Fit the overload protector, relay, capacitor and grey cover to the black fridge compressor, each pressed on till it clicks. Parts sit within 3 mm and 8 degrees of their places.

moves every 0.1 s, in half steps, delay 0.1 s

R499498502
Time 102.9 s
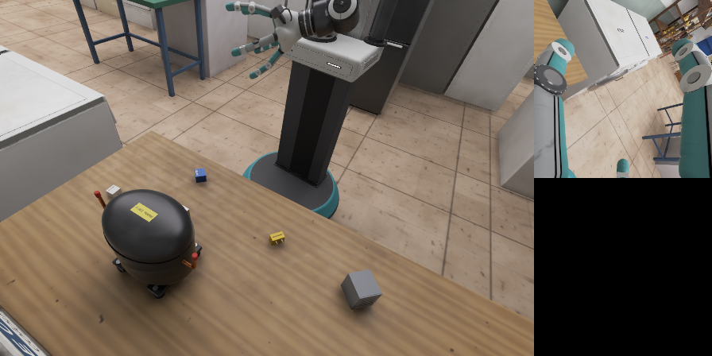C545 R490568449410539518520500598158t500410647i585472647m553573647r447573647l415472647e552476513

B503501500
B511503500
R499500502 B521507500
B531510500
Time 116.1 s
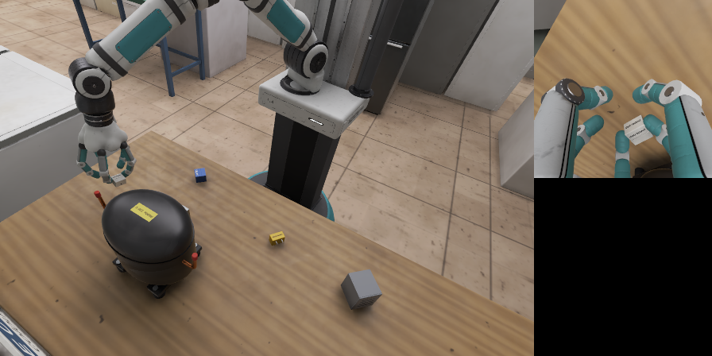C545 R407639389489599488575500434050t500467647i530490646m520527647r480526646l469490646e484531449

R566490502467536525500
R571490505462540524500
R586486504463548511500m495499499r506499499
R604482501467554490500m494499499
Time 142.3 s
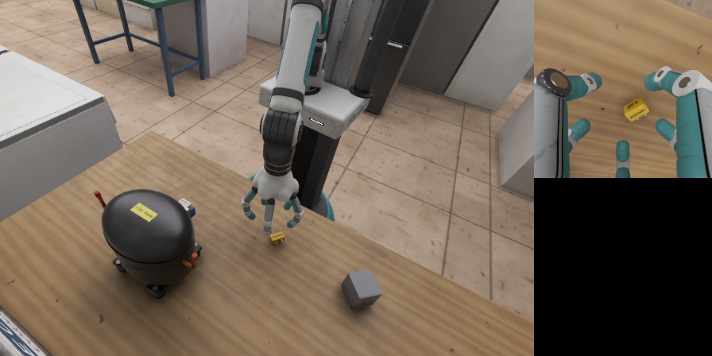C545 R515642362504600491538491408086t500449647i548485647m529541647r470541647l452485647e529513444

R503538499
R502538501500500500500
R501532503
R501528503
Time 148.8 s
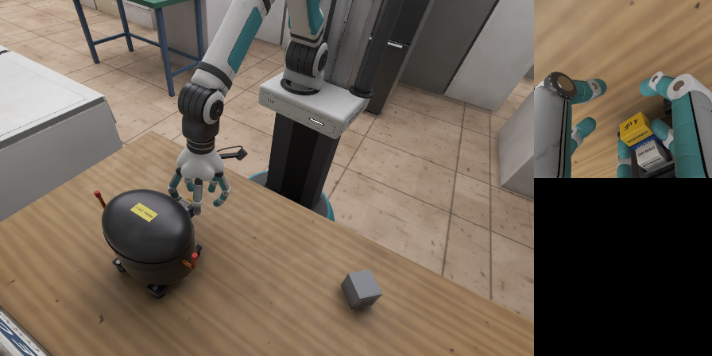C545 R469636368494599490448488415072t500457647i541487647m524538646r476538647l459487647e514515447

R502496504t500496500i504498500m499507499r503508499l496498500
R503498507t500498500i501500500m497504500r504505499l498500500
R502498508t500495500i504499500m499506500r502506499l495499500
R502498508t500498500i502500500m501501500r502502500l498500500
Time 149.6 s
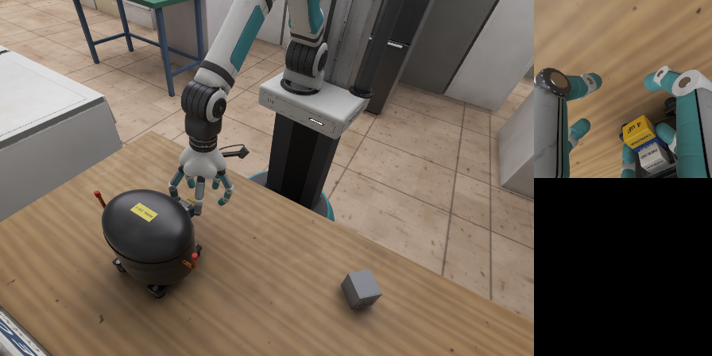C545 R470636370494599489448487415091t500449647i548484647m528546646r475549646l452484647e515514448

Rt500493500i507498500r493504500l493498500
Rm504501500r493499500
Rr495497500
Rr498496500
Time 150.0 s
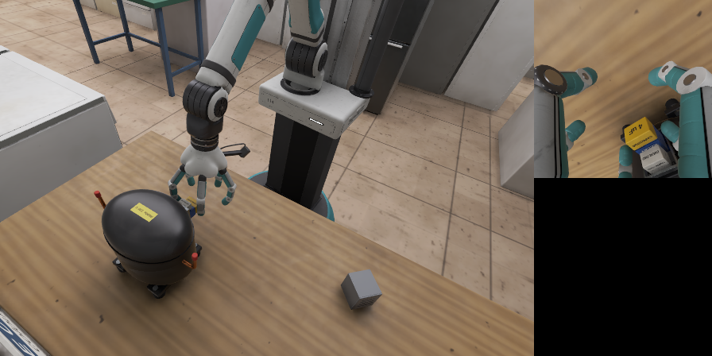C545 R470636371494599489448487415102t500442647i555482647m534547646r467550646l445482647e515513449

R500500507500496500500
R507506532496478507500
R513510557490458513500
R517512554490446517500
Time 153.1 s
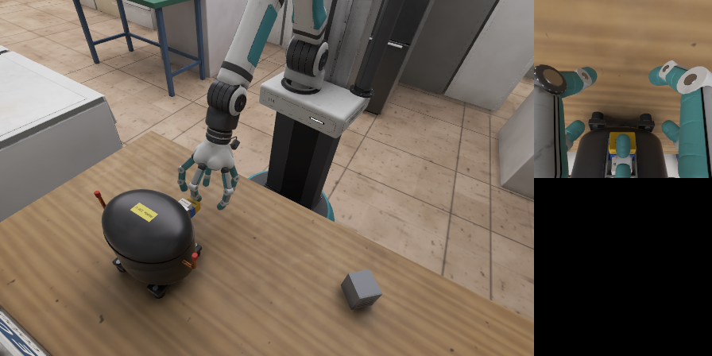C545 R472640376482593468517471406091t500442647i555482647m534547646r474535645l445482647e520508457

R553486536499500497500r470543490
R578478509492500498500t500496500i504499500m502503500r477534487l496499500
R596476475489498496500t500493500i507498500m504506500r488519491l493498500
R601478460488498493500r512484506
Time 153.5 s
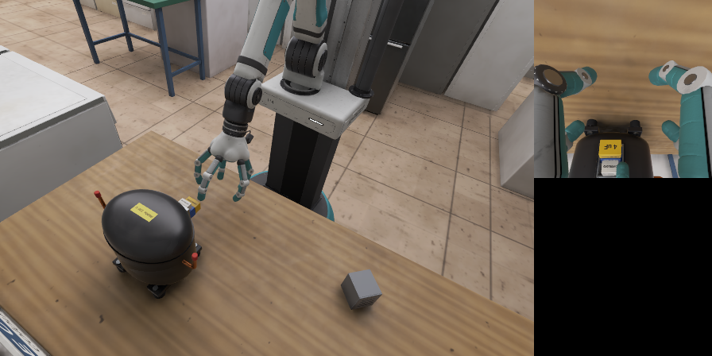C545 R483638380483592465517468407127t500441647i556482647m535548646r444577639l444482647e526505463

R601478455488498493500r519475509
R601476455489496491500i502499500r517476508
R601476455491496488500r510487503
R601476455491496488500
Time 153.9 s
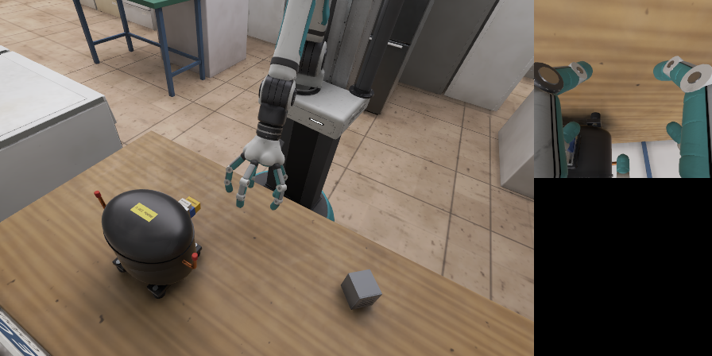C545 R505633370487589457517459410119t500435647i562480647m538552646r457559646l438480647e532504466

R602478454493496489500
R602476454493496489500
R602476454493498489500
R601476455495496488500
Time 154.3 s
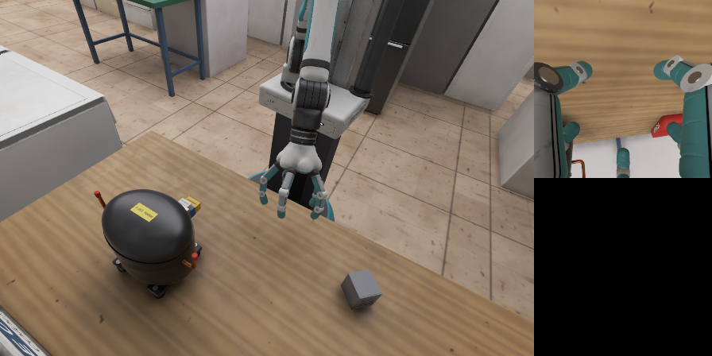C545 R528628360495588452516453413115t500435647i562480647m538553646r461554647l438480647e537504464

R599478454498496487500
R596478455500496488500
R590478458502496489500
R572482468501498491500
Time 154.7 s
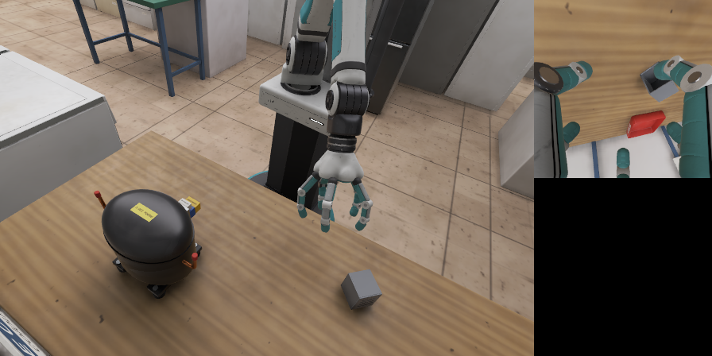C545 R552623348504587451514451414115t500435647i562480647m538553646r461554647l438480647e542506458

R549488480499498495500
R524492491
hold
R499498502498500499500
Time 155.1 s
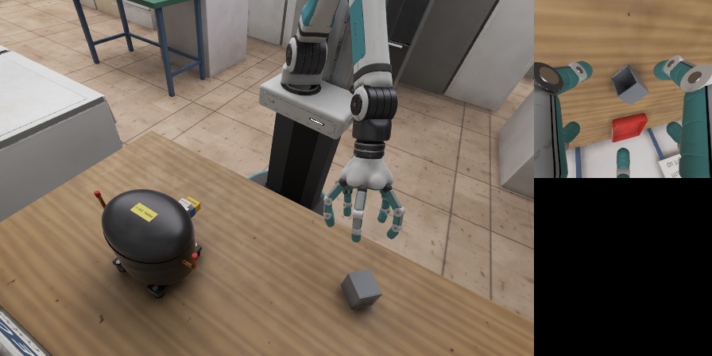C545 R561621344507587451513450414115t500435647i562480647m538553646r461554647l438480647e544507456

hold
hold
B501501500
B506508500
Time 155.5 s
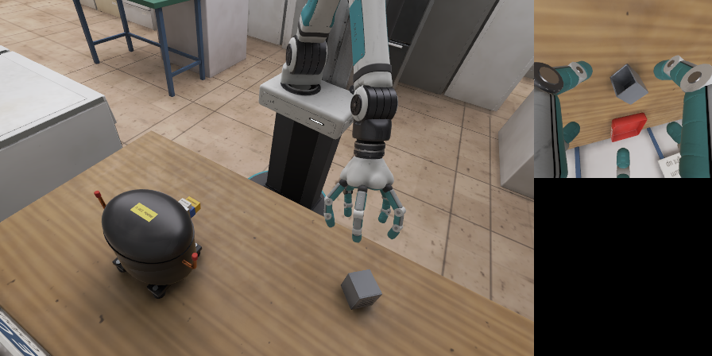C545 R562621344508587450513450414115t500435647i562480647m538553646r461554647l438480647e544507456

R499498502 B515519500
B523530500
B525533500
B521527500
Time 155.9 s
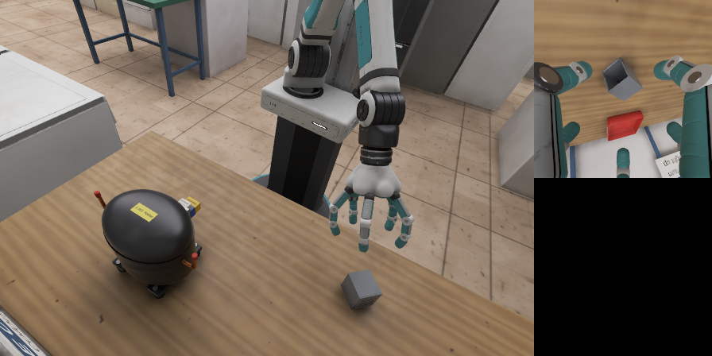C545 R564620335508586450513450415115t500435647i562480647m538553646r461554647l438480647e546507447

B511514500
hold
hold
hold
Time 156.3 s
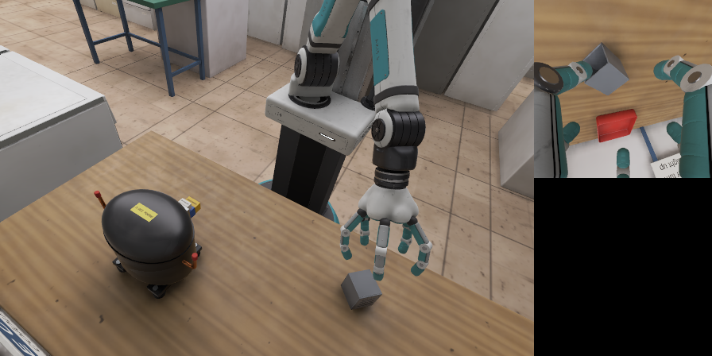C545 R567621325508587451513450414115t500435647i562480647m538553646r461554647l438480647e549506439

hold
hold
hold
hold
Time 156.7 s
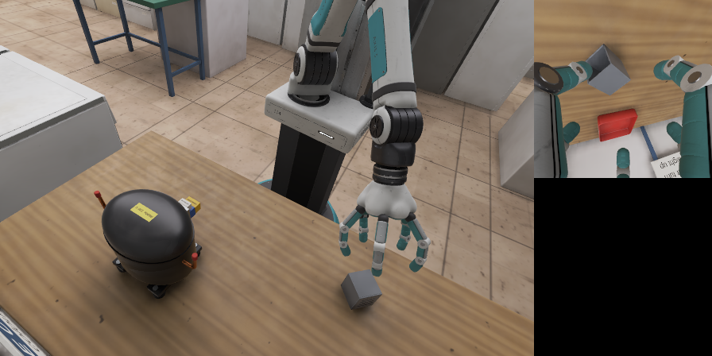C545 R567621326508587451513450414115t500435647i562480647m538553646r461554647l438480647e549507439

R500492500504514493500
R501486494507530483500
R502482489504546474500
R500480488497558466500
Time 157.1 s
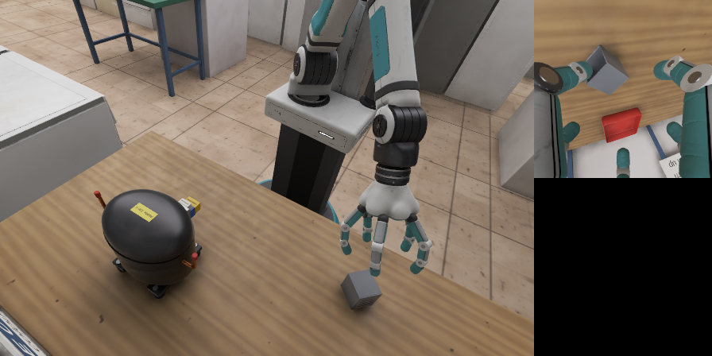C545 R567620325507588452501452412115t500435647i562480647m538553646r461554647l438480647e549507438

R501480487491564460500
R501484487489566456500
R502488485494566455500
R502494485504566454500
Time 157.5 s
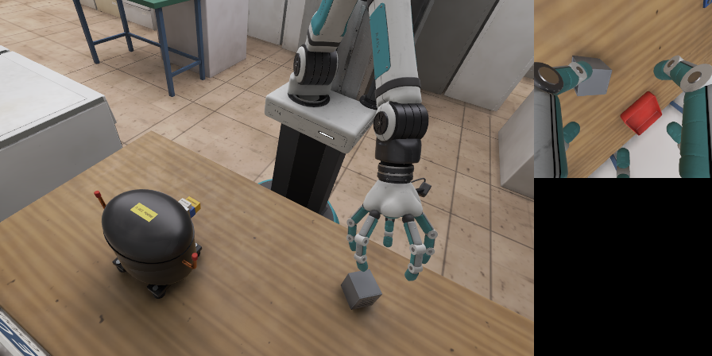C545 R567616322508583445448456427115t500435647i562480647m538553646r461554647l438480647e549506440

R502498485506566455500
R502502485506566455500
R502508485506566455500
R500514484506566455500
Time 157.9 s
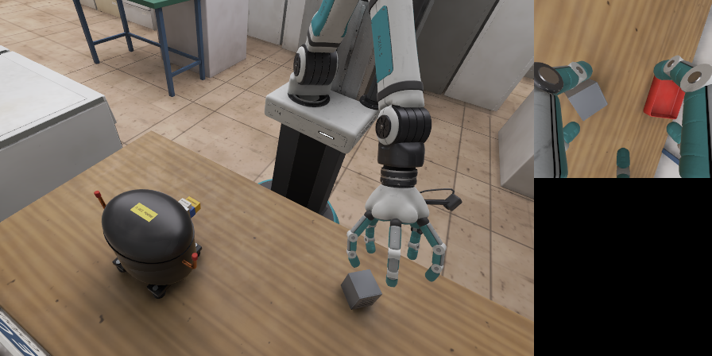C545 R568616317508582443406488469115t500435647i562480647m538553646r461554647l438480647e550508436

R502518485506564455500
R502522485507566453500
R502528485509566454500
R502532485515564460500
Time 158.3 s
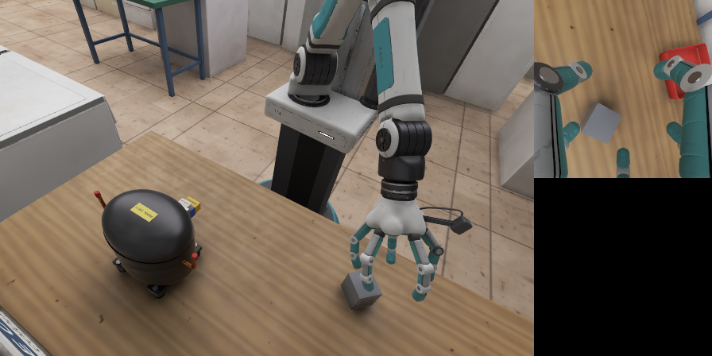C545 R569620314509582444402518512115t500435647i562480647m538553646r461554647l438480647e550510432

R502532485532560473500
R502528485550552483500
R501524487557544494500
R502522489558540500500
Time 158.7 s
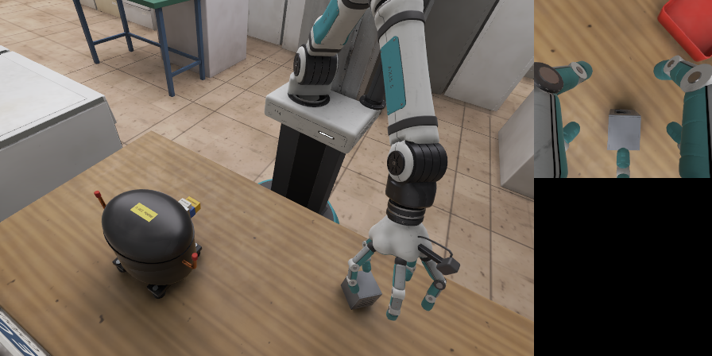C545 R569628310505592461424529559115t500435647i562480647m538553646r461554647l438480647e552516420

R503522490554538504500
R501524491547538507500
R501524491540538507500
R501522494526534506500
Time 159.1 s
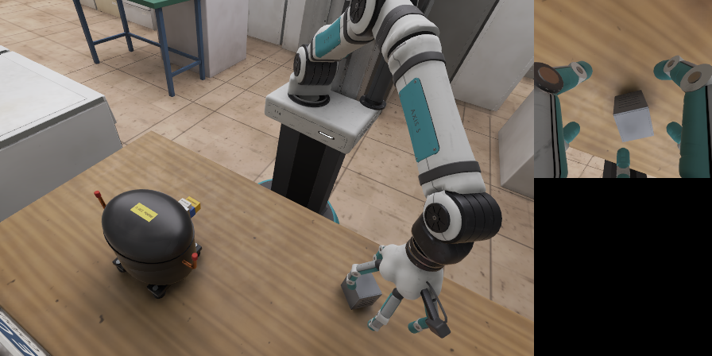C545 R569634308496600505449494586115t500435647i562480647m538553646r461554647l438480647e556539398

R502518497513526505500
R500506500504514505500
hold
hold
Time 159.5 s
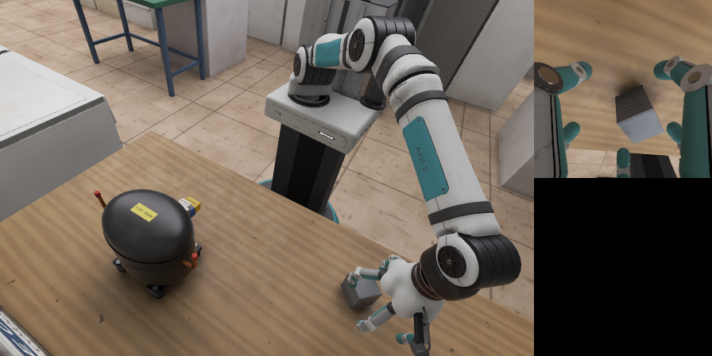C545 R569638307494599515464484592115t500435647i562480647m538553646r462554647l438480647e557545394

R501498503
R501504503
R500518504499500497500
R498530503
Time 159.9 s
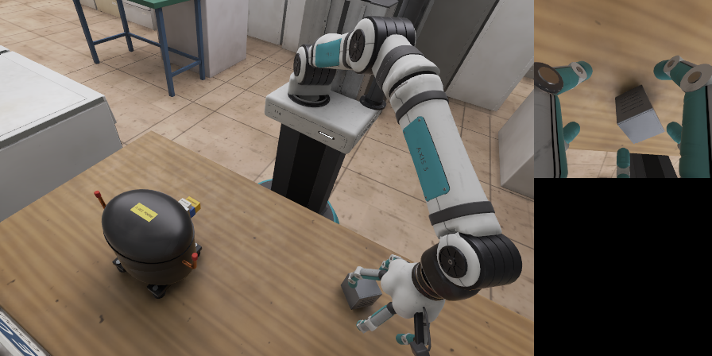C545 R570638307494599515464484592115t500435647i562480647m538553646r462554647l438480647e557546394

R498534503
R501536503
R501534503
R499526502
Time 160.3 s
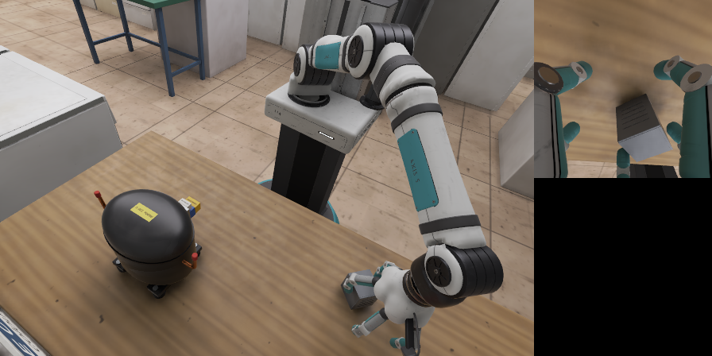C545 R569646307495599515464484592115t500435647i562480647m538553646r462554647l438480647e557548393

R498514503
hold
hold
Ri498501500m498498500r501498500l502500500
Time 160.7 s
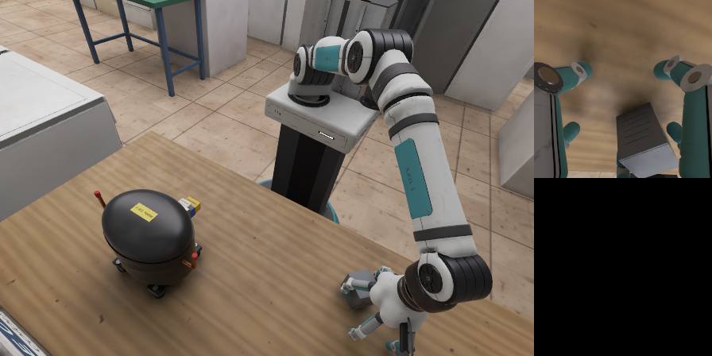C545 R569650307495599515464484592115t500435647i562480647m538553646r462554647l438480647e557550392

Rt500504500i494502500m497496500r503495500l505501500
Rt500507500i491503500m497495500r505492500l508502500
Rt500510500i495501500m497495500r503496500l504501500
Ri495501500m497496500r503496500l504502500
Rt500503500i497501500m497496500r503497500l504501500
